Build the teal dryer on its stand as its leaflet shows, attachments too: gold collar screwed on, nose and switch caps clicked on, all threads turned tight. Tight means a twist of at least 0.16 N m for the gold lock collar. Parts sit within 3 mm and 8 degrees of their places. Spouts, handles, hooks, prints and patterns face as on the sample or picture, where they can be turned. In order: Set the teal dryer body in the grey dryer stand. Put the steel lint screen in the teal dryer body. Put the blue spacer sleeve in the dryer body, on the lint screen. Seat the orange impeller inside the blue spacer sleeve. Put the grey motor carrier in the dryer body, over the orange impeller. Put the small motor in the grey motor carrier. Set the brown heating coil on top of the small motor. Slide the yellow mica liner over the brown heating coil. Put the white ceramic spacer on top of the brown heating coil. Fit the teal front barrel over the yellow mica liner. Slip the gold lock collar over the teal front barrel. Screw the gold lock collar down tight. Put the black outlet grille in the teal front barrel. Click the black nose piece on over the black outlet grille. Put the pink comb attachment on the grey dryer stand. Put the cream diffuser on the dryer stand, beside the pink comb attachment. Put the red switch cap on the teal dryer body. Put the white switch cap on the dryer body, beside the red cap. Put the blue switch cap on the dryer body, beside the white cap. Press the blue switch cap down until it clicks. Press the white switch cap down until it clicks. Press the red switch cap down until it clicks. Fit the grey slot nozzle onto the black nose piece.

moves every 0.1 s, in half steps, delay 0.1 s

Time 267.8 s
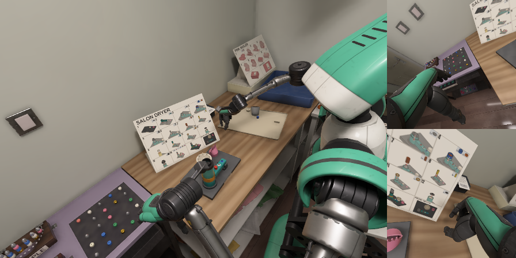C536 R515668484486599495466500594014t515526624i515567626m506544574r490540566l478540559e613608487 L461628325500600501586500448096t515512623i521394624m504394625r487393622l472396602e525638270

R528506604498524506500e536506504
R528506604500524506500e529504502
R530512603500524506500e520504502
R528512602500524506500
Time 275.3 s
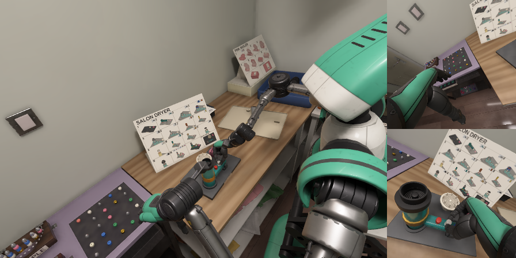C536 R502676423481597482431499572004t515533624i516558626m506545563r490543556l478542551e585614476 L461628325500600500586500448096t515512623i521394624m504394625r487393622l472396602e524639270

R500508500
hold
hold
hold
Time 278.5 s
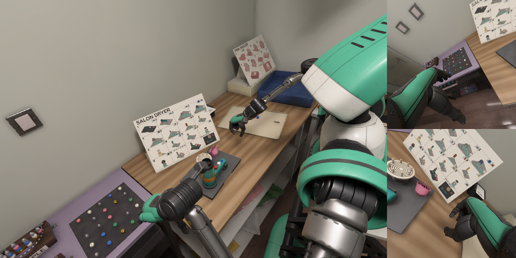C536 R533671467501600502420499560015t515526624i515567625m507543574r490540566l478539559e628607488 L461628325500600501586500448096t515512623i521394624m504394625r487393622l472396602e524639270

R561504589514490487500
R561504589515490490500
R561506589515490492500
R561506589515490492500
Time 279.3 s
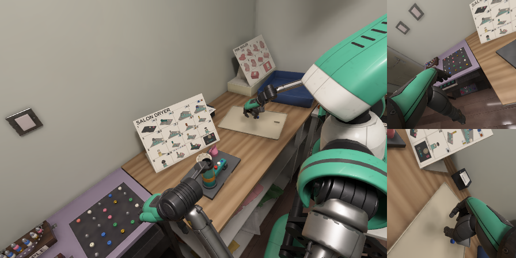C536 R562674509514595527411500547015t515526624i515567625m507543574r490540566l478539559e661611479 L461628325500600501586500448096t515512623i521394624m504394625r487393622l472396602e524639270

R559524584517490492500
R548532570512492495500
R537538552507496496500e510508493 Le499500502
R521538529505498497500
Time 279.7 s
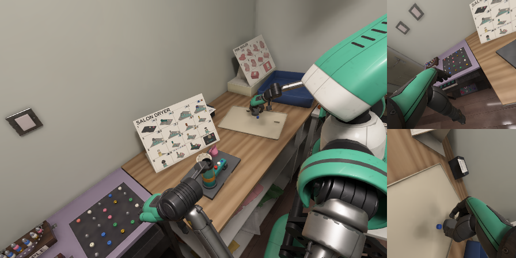C536 R572679525516592536409499542015t515526624i515567625m507543574r490540566l478539559e666611476 L461628325500600500586500448096t515512623i521394624m504394625r487393622l472396602e524639270

R507530510
R502520501
hold
hold
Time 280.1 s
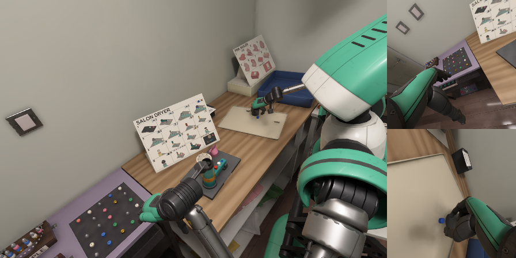C536 R575686529517591539409500541015t515526624i515567625m507543574r490540566l478539559e665612477 L461628325500600500586500448096t515512623i521394624m504394625r487393622l472396602e524639270

R501498498
R501500498
R498512499
R498524499
R498526499
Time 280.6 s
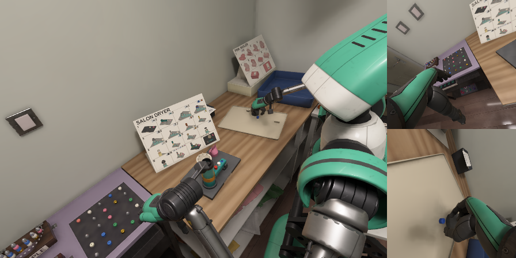C536 R575687529517591539409499541015t515526624i515567625m507543574r490540566l478539559e664612477 L461628325500600500586500448096t515512623i521394624m504394625r487393622l472396602e524639270

R500522500
R500512500
hold
hold
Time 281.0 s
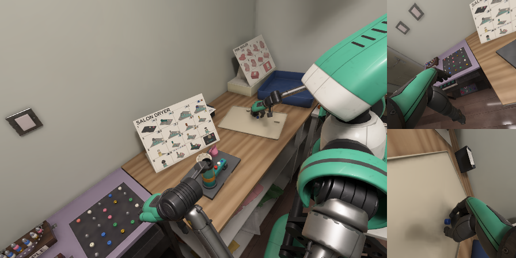C536 R575691529517591539409499541015t515526624i515567625m507543574r490540566l478539559e663612478 L461628325500600500586500448096t515512623i521394624m504394625r487393622l472396602e524639270

R500502500t500503500i500499500
R499504502t500505500i500496500
Rt500505500
Rt500505500i500496500
Rt500504500i500496500
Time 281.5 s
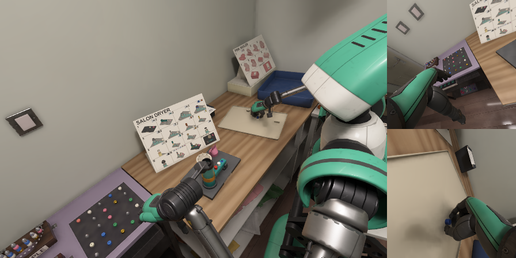C536 R575692529517591539409500541009t515530624i515565625m507543574r490540566l478539559e663612478 L461628325500600500586500448096t515512623i521394624m504394625r487393622l472396602e524639270

Rt500504500i500496500
Rt500504500i501496500
Ri500498500
Rt500504499i500497499
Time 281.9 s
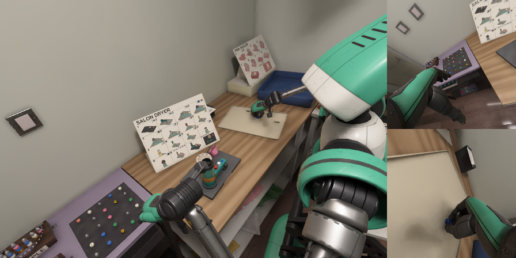C536 R575692529517591539409499541004t515534625i516561626m507543574r490540566l478539559e663612478 L461628325500600500586500448096t515512623i521394624m504394625r487393622l472396602e524639270

Rt501508497i501492497m500500497r500501498l501500498
Rt501511496i502489496r500500497
Rm500500497l501501497
R500496500t501511497m500500497r500500497
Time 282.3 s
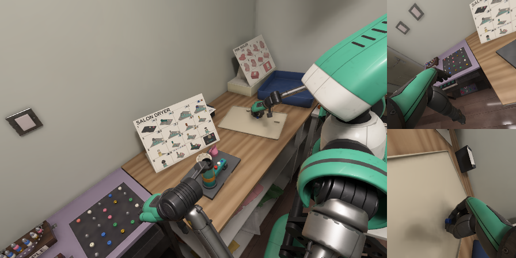C536 R575692529517591539409499541002t515535624i516560625m507544572r490541564l479539558e663612478 L461628325500600500586500448096t515512623i521394624m504394625r487393622l472396602e524639270

R500486500m500500497r500500497l501500498
R499474498m500500497r500500497l500500498
R492462485
R481454472m500500497r500500497l500500498
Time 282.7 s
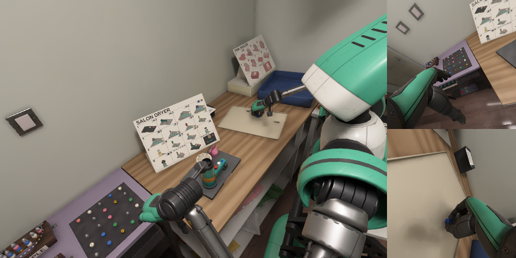C536 R575689529517591539409500541002t515535624i516560625m507544569r490540561l479540555e664612478 L461628325500600500586500448096t515512623i521394624m504394625r487393622l472396602e524639270

R467456449
R452460430m500500497r500501497l500501498
R443468417
R441476412m500501497l500501498
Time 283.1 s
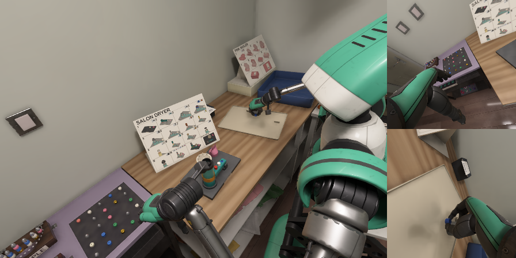C536 R568680519517591539409499541002t515535624i516560625m507544566r491540558l479540553e663611478 L461628325500600500586500448096t515512623i521394624m504394625r487393622l472396602e524639270

R441482412r499501499l500501499
R441486412
R441486412e425488528
R441486410500498500500r500502499e414482525
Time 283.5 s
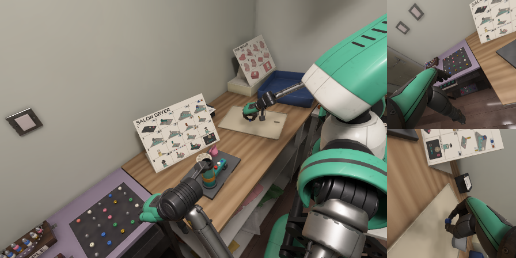C536 R555676500517591539409499541002t515535624i516560625m507545563r490541557l478541551e651610484 L461628325500600500586500448096t515512623i521394624m504394625r487393622l472396602e524639270

R441484412e409488519
R441488412e399492512
R441488410e394488506
R441486410e388492496
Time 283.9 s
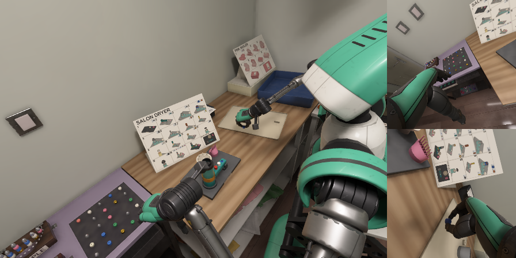C536 R540672478516591539408499540002t515535624i516560625m507545563r490543556l478542551e625607488 L461628325500600500586500448096t515512623i521394624m504394625r487393622l472396602e525639270

R441486412e391492489
R441486412e392492479
R441486410e394496471
R441486412e395498461
